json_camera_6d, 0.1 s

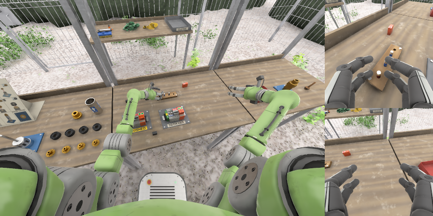R 470 -113 682, -7 -33 94, 100 -7 5, 93, tips 18 -55 147, 18 54 147, -18 54 147, -18 -55 146. L -21 -120 873, 61 -18 77, 70 58 -42, 24, tips 18 20 146, 18 -20 147, -18 -20 147, -18 20 146. Base. Head 0 54. Camera 702, 0 -58 -81
{"right": {"position": [0.470, -0.113, 0.682], "rotation": [-0.052, -0.941, -0.335, 0.996, -0.074, 0.052], "gripper": 0.093, "thumb": [0.018, -0.055, 0.147], "index": [0.018, 0.054, 0.147], "middle": [-0.018, 0.054, 0.147], "ring": [-0.018, -0.055, 0.146]}, "left": {"position": [-0.021, -0.120, 0.873], "rotation": [0.375, -0.792, -0.482, 0.698, 0.583, -0.416], "gripper": 0.024, "thumb": [0.018, 0.020, 0.146], "index": [0.018, -0.020, 0.147], "middle": [-0.018, -0.020, 0.147], "ring": [-0.018, 0.020, 0.146]}, "base": [0.000, 0.000, 0.000], "head": [-0.001, 0.950]}

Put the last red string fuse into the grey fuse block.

{"right": {"position": [0.470, -0.113, 0.682], "rotation": [-0.052, -0.941, -0.335, 0.996, -0.074, 0.053], "gripper": 0.094, "thumb": [0.018, -0.055, 0.147], "index": [0.018, 0.055, 0.146], "middle": [-0.018, 0.055, 0.147], "ring": [-0.018, -0.056, 0.147]}, "left": {"position": [-0.021, -0.118, 0.876], "rotation": [0.374, -0.792, -0.482, 0.698, 0.583, -0.416], "gripper": 0.024, "thumb": [0.018, 0.020, 0.146], "index": [0.018, -0.020, 0.147], "middle": [-0.018, -0.020, 0.147], "ring": [-0.018, 0.021, 0.147]}, "base": [0.000, 0.000, 0.000], "head": [-0.001, 0.950]}
